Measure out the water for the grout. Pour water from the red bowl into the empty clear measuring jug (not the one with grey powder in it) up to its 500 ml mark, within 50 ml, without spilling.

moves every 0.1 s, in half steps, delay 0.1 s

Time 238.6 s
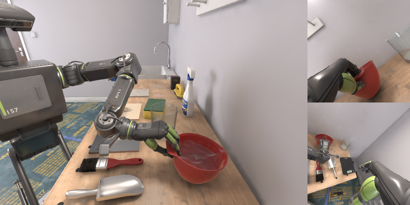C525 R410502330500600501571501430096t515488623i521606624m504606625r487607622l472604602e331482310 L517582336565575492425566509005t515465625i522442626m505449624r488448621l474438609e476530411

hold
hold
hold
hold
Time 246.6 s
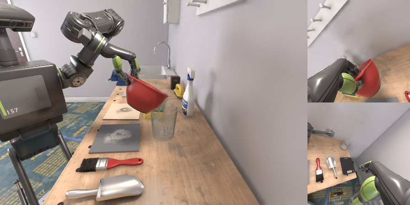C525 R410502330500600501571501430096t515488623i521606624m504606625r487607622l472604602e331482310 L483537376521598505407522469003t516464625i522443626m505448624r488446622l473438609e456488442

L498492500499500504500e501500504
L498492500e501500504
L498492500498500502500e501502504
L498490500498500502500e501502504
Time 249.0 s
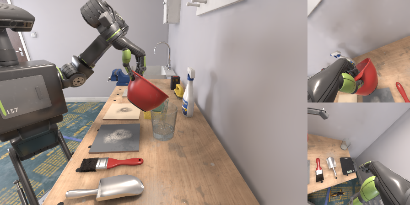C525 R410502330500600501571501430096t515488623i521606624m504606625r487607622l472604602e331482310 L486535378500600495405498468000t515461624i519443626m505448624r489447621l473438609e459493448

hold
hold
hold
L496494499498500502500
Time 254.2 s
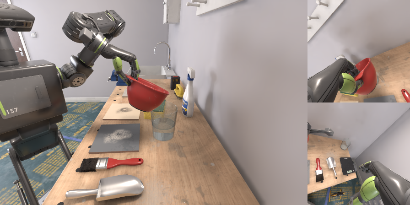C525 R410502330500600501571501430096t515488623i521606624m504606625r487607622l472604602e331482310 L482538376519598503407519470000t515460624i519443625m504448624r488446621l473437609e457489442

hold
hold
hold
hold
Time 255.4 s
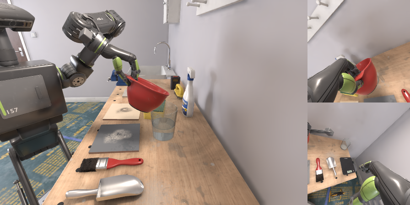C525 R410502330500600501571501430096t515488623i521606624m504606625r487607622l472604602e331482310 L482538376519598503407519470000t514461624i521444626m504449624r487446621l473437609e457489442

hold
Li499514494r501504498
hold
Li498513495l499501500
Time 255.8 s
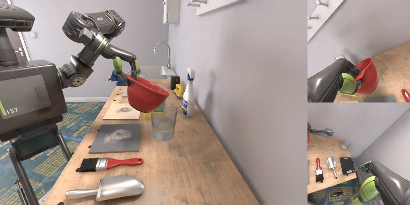C525 R410502330500600501571501430096t515488623i521606624m504606625r487607622l472604602e331482310 L483538376519598503407519470000t515461624i523444625m504449624r487446621l473436609e457489442

hold
hold
hold
hold
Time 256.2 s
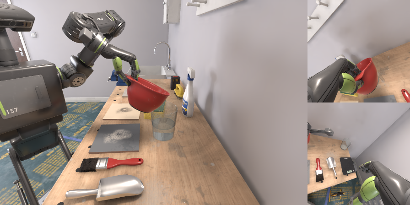C525 R410502330500600501571501430096t515488623i521606624m504606625r487607622l472604602e331482310 L482538376519598503407519470000t515461624i523443626m504448624r488446621l473436609e457489442

hold
hold
hold
hold
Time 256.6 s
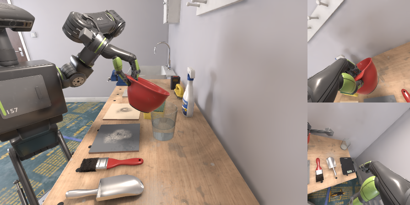C525 R410502330500600501571501430096t515488623i521606624m504606625r487607622l472604602e331482310 L483538376519598503407519470000t515461624i523443626m504448624r488446621l473436609e457489442

hold
hold
hold
hold
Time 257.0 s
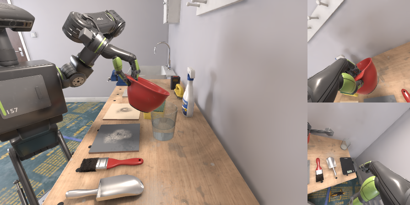C525 R410502330500600501571501430096t515488623i521606624m504606625r487607622l472604602e331482310 L482538376519598503407519470000t515461624i523443626m504448624r488446621l473436609e457489442

hold
hold
Li497515494l499502500
hold
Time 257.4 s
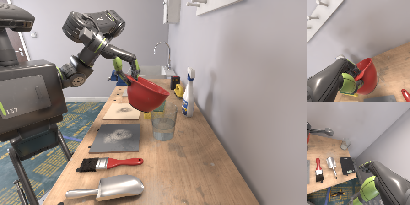C525 R410502330500600501571501430096t515488623i521606624m504606625r487607622l472604602e331482310 L483538376519598503407519470000t515461624i523443626m504448624r488446621l473436609e457489442

hold
Lt503475489i499516494l500503500
hold
hold
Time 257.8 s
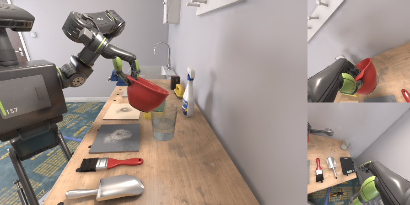C525 R410502330500600501571501430096t515488623i521606624m504606625r487607622l472604602e331482310 L482538376519598503407519470000t515461624i521443626m504449624r488446621l472437609e457489442

hold
hold
hold
hold
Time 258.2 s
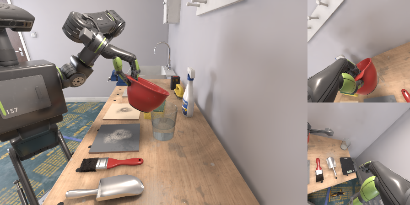C525 R410502330500600501571501430096t515488623i521606624m504606625r487607622l472604602e331482310 L483538376519598503407519470000t516461624i523443626m504449624r488446621l473437609e457489442

Li498515494l500503499
hold
hold
hold
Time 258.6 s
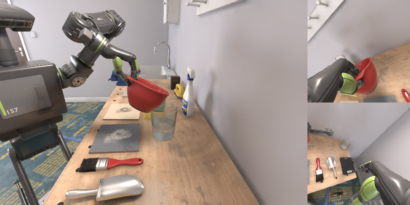C525 R410502330500600501571501430096t515488623i521606624m504606625r487607622l472604602e331482310 L482538376519598503407519470000t516461624i523444626m504449624r488446621l473438609e457489442

hold
hold
hold
hold
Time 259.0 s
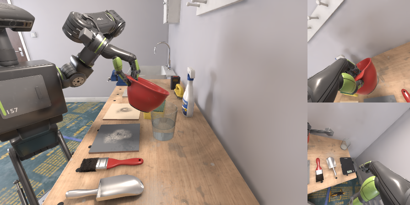C525 R410502330500600501571501430096t515488623i521606624m504606625r487607622l472604602e331482310 L482539376519598503407519470000t516461624i523444625m504449624r488446621l473438609e457489442

hold
hold
hold
hold
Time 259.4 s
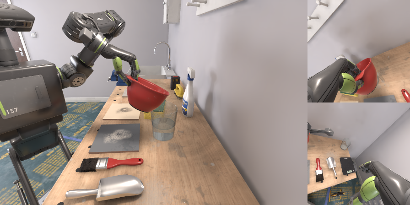C525 R410502330500600501571501430096t515488623i521606624m504606625r487607622l472604602e331482310 L482538376519598503407519470000t516461624i523444625m504449624r488446621l473438609e457489442

hold
hold
hold
hold
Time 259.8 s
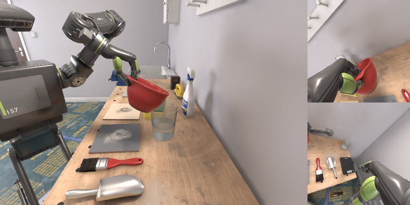C525 R410502330500600501571501430096t515488623i521606624m504606625r487607622l472604602e331482310 L482538376519598503407519470000t516461624i523444626m504449624r488446621l473438609e457489442

hold
hold
hold
hold
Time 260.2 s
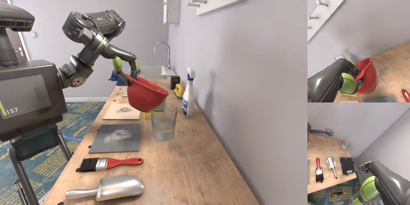C525 R410502330500600501571501430096t515488623i521606624m504606625r487607622l472604602e331482310 L482538376519598503407519470000t516461624i523444626m504449624r488446621l473438609e457489442

Lt501476489r500502499
hold
hold
hold
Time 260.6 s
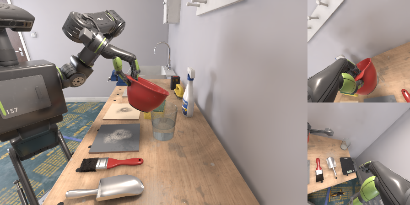C525 R410502330500600501571501430096t515488623i521606624m504606625r487607622l472604602e331482310 L482538376519598503407519470000t516461624i523444625m504449624r487446621l473438609e457489442

L498494498
L501492494502502498500
L504492491
L508494486501504494500e496496491
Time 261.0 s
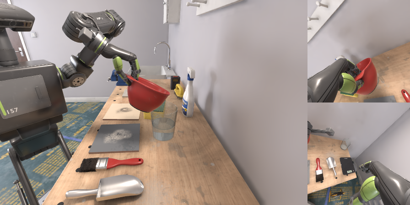C525 R410502330500600501571501430096t515488623i521606624m504606625r487607622l472604602e331482310 L483538375519598503407519470000t516461624i523444625m504449624r487446621l473438609e457489442

L511494482501504492500e495496487
L516496475500506488500e498496480
L519500468501506484500e499496472
L524506463506508477500e499498460
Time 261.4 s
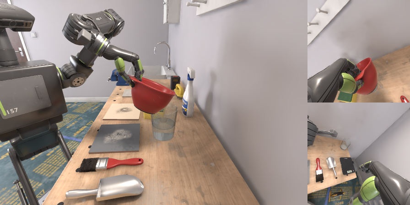C525 R410502330500600501571501430096t515488623i521606624m504606625r487607622l472604602e331482310 L486538371524597503407524473000t516461624i523444625m504449624r487446621l473438609e456488439

L529514456507510472500e499500451
L532520451508510468500t500476490i497516494r501503499e500504443
L535526449510510466500e500508435
L539532448510512466500e502516433
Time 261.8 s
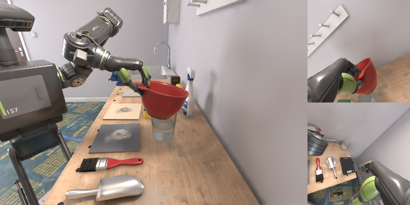C525 R410502330500600501571501430096t515488623i521606624m504606625r487607622l472604602e331482310 L494541362542590505411542481000t516461624i522443626m504449624r487446621l473438609e456489428

L541536448509512470500i499518493e515532438
L542540450506512479500e534552451
L542540454503512485500e542562466
L539542458502512491500e543566478
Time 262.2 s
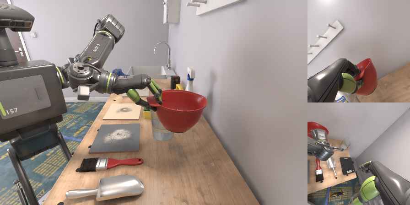C525 R410502329500600501571501430096t515488623i521606624m504606625r487607622l472604602e331482310 L505551348561579505421561493000t516461624i522443626m504449624r488447621l473438609e460496415

L536544463501512496500e536560483
L529548468500512498500e532560486
L523550471498510498500e526556489
L520554478500510498500e525558491
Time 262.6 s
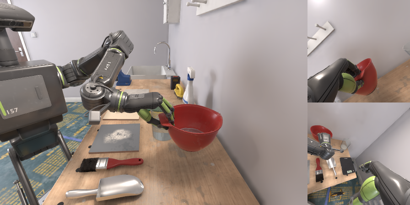C525 R410502330500600501571501430096t515488623i521606624m504606625r487607622l472604602e331482310 L513562340563578501422563501000t516461624i522444626m504449624r488446621l473438609e468509411

L515554483500510498500e521554494
L512554490500508498500e520552496
L509552492500508498500e518552499
L506548497500506498500
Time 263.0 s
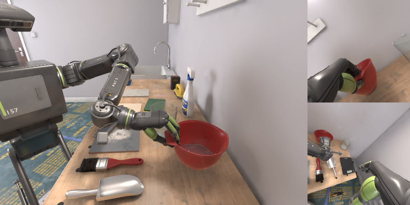C525 R410502330500600501571501430096t515488623i521606624m504606625r487607622l472604602e331482310 L517575336563578496422563506000t516461624i522444626m504449624r488446621l473438609e473521410

L502544498500506498500
L500536498500506498500
L498530500500504498500
L498522502500504498500
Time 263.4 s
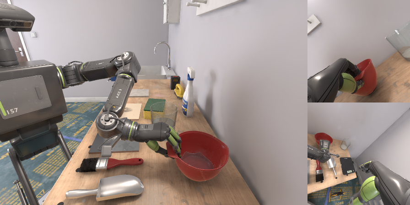C525 R410502330500600501571501430096t515488623i521606624m504606625r487607622l472604602e331482310 L518585335562578494423563509000t516461624i522444626m504449624r488447621l473438609e475529409

L498516502
L496508501e505520503
L496504501e505520503
Le502510502
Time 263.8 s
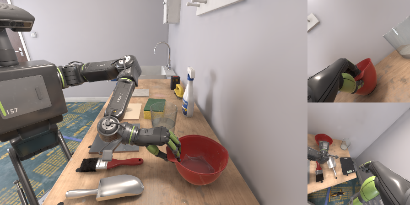C525 R410502330500600501571501430096t515488623i521606624m504606625r487607622l472604602e331482310 L517588336563578493423563509000t515461624i522443626m504449624r488447621l473439609e476532410

hold
hold
hold
L498500500t500480492i498515494r500502500
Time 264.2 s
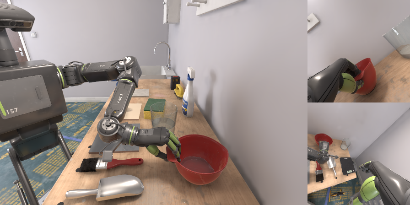C525 R410502330500600501571501430096t515488623i521606624m504606625r487607622l472604602e331482310 L518588336563577493423563510000t515461624i522443626m504449624r488447621l473439609e476534410

Lt500491497i499506498m500501500r500501500l500501500
Lt500501500i500499500m500499500r500499500l500499500
Lt500503500i500498500m500497500r500497500l500497500
Lt500505500i500496500m500495500r500496500l500495500
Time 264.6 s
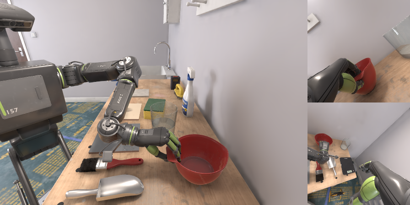C525 R410502330500600501571501430096t515488623i521606624m504606625r487607622l472604602e331482310 L518589336563577493423563510002t515462624i522442626m504448624r488446621l474438609e476534410

Lt500515500i500487499m500485500r500490500l500489501
Lt500525500i499478499m500475501r500478500l498477501
Lt500524500i499472497m500478501r500473500l499479500
Li499483499m500485501r500480500l500490499
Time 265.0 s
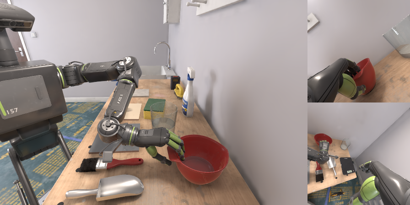C525 R410502330500600501571501430096t515488623i521606624m504606625r487607622l472604602e331482310 L518589336563578493423563510040t515481624i522424625m504428625r488429622l472419611e476534410

Li499495500m500490500l500497499
hold
Li500503501
Ll500499500
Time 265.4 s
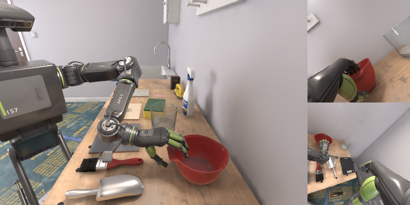C525 R410502330500600501571501430096t515488623i521606624m504606625r487607622l472604602e331482310 L517589336563577493423563510063t515492624i521413625m503415625r488415621l472412609e476534410

hold
hold
hold
hold
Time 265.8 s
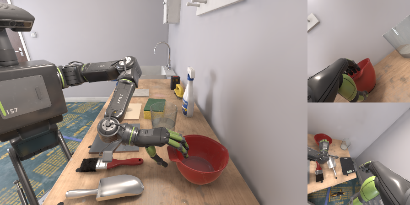C525 R410502330500600501571501430096t515488623i521606624m504606625r487607622l472604602e331482310 L518589336563577493423563510063t515492624i521415625m503414625r488414621l472412609e476534410

hold
hold
hold
hold
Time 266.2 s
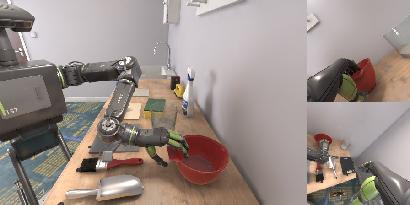C525 R410502330500600501571501430096t515488623i521606624m504606625r487607622l472604602e331482310 L518589336563577493423563510063t515492624i521415625m503414625r488414621l472412609e476534410

hold
hold
L492490501
L486482503
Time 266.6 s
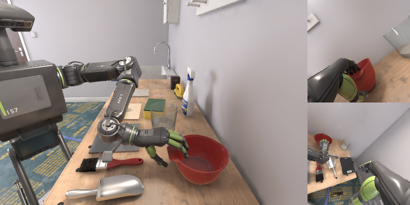C525 R410502330500600501571501430096t515488623i521606624m504606625r487607622l472604602e331482310 L518589336563577493423563510063t515492624i521415625m503414625r488414621l472412609e476534410

L478466504
L472452503
L468438504
L468428504e494460511
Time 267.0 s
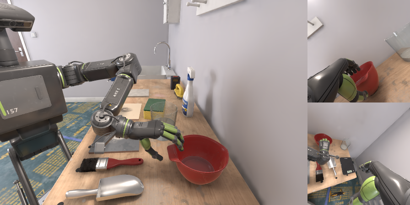C525 R410502330500600501571501430096t515488623i521606624m504606625r487607622l472604602e331482310 L514582336563577493423563510063t515492624i521415625m503414625r488414621l472412609e476530411

L472422505e492456512
L476422504e490458512
L482438503500500502500e492468510
L488454502
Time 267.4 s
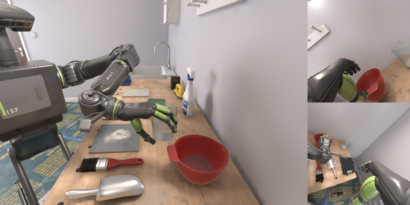C525 R410502330500600501571501430096t515488623i521606624m504606625r487607622l472604602e331482310 L507565337563577493423563510063t515492624i521415625m503414625r488414621l472412609e474521414

L494472501
hold
hold
hold
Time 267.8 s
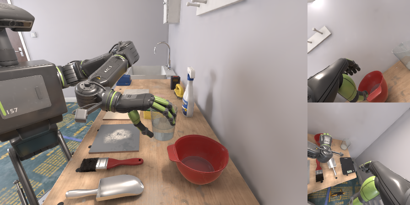C525 R410502330500600501571501430096t515488623i521606624m504606625r487607622l472604602e331482310 L506560337562578493423563510063t515492624i521415625m503414625r488414621l472412609e474518415

hold
hold
hold
hold
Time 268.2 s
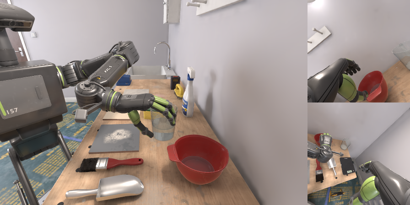C525 R410502330500600501571501430096t515488623i521606624m504606625r487607622l472604602e331482310 L506560337562578493423563510063t515492624i521415625m503414625r488414621l472412609e474518415

hold
hold
hold
hold
